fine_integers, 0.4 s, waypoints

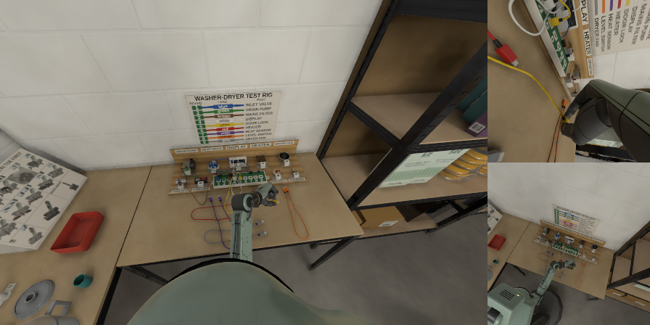R 483 -300 891, -25 -63 -74, 90 -44 7, 1, tips 19 42 147, 22 71 149, 8 54 76, -13 52 68. Base. Head -17 46. Camera 107 -23 1627, 67 -20 -72, -29 -96 0
48330,-30021,89062,22078,13327,-7995,111,1918,4215,14733,2243,7073,14931,848,5399,7606,-1332,5190,6767,0,0,0,-2960,8001

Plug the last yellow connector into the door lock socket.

49710,-13954,90834,24589,11199,-5028,0,2274,6269,13954,2536,4976,14107,848,5412,7608,-1331,5203,6772,-3,0,-2,-2957,8006
